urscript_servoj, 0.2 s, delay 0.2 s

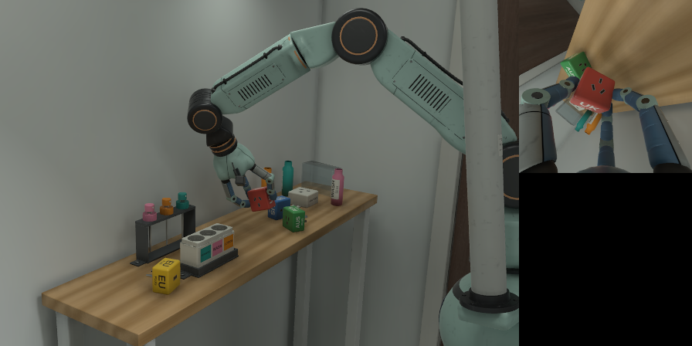R joints -32 38 77 -32 79 18, 481 176 81, -2 -54 -84, 89 38 -26, 39, tips 0 -50 147, 12 11 147, -12 10 148. Torso joints 229. Camera -473 1055 480, 70 -66 -25, -68 -73 3
servoj([-0.5546, 0.6640, 1.3491, -0.5624, 1.3721, 0.3101])
rq_move(185)
set_thumb([0.000, -0.050, 0.147])
set_index([0.012, 0.011, 0.147])
set_middle([-0.012, 0.010, 0.148])
set_torso([0.229])

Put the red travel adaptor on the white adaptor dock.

servoj([-0.5544, 0.6623, 1.3520, -0.5686, 1.3867, 0.1955])
rq_move(212)
set_thumb([0.000, -0.030, 0.144])
set_index([0.012, 0.005, 0.146])
set_middle([-0.009, -0.004, 0.144])
